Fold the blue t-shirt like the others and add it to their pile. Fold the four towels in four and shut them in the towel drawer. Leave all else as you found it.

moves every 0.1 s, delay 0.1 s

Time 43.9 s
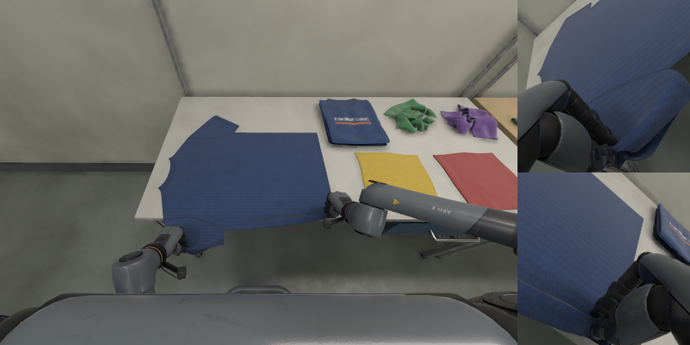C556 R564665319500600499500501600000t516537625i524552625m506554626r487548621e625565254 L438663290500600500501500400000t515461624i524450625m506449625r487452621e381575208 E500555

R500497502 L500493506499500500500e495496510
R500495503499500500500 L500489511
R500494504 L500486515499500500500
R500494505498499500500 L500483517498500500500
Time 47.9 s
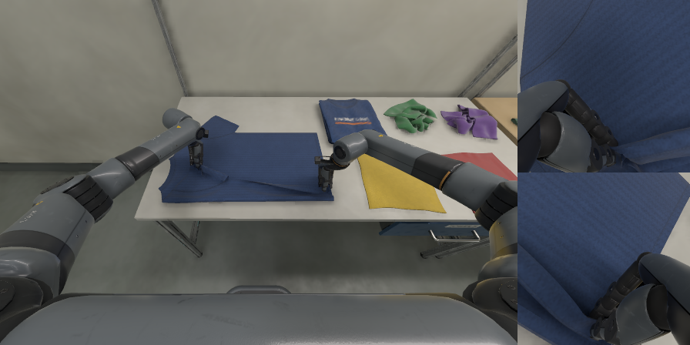C556 R564664347500587450500550587000t515537625i524552625m506554626r487548621e609575281 L438662373500587450500450413000t515461624i524450625m506449625r487452621e412587292 E500555

R500500500 L500502500
hold
hold
R500500501i498474486 L499499501
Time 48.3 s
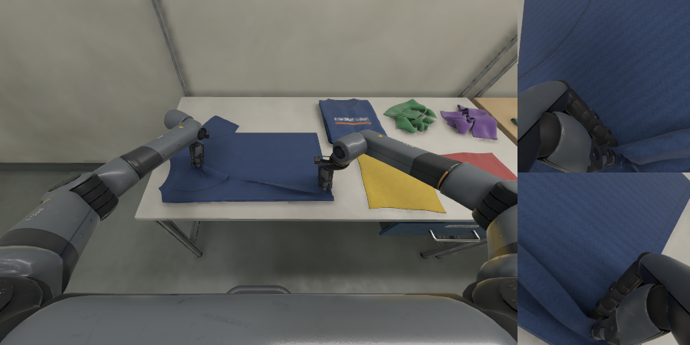C556 R564665347500587451500549587000t515537625i524552625m506554626r487548621e609575282 L438664373500587450500450413000t515461624i524450625m506449625r487452621e413587292 E500555

R500499502t506538480i498480490m500490494r500504500 L500499503501500500500t507466482i498519490m500509494r500496500
R500499503501500500500t503512494i500501498m500505498r499515501 L500499504502500500500t503491495i500499499m500493499r499486501
R500499503502500500500t502484500i502519500m500520500r498525501 L500499503t502516500i502479500m500482500r498476500
R500498503t501477500i502523499m500517499r498526500 L499498503501499500500t502524500i502475499m500478500r498474501
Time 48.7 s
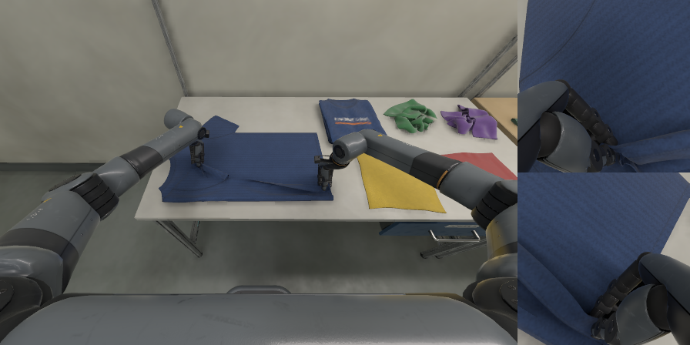C556 R564664348500588452500548588004t516539623i524558625m506562625r486562622e609575282 L438663375500587451500451413001t516460622i524444625m506441624r486440622e413587292 E500555

R500498503501500500500t501473500i502523499m500517500r499515499 L500498503502500500500t502527501i502475499m500481500r499484499
R500499503502500500500t500487499i501511499m500507499r499506499 L500499503502500500500t500514500i501489499r499493499
R500499503t500497500i500503500 L499499502t500504500i500497500m500496500r500498499
R500499502501500500500 L500498503501500500500
